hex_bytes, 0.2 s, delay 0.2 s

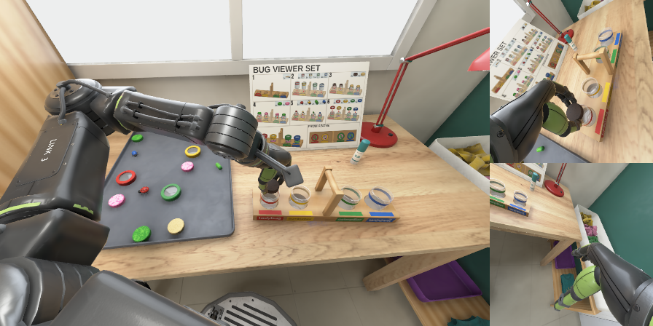R 497 273 -76, 0 100 0, 47 0 88, 96, tips 15 -12 123, 21 106 124, 4 106 125, -13 107 122, -28 104 102. L 67 349 278, 0 100 1, -73 0 -69, 33, tips 15 -21 125, 24 -68 125, 6 -69 125, -10 -42 56, -22 -41 51. Base. Head 20 45. Camera 1192, 0 71 71, 100 0 0

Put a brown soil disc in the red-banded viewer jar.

8008008008008008000008008008008008008008008008008008008008008008008057FE7FF800800800CF4800800800800800800800800800800800800800800800800800800800800
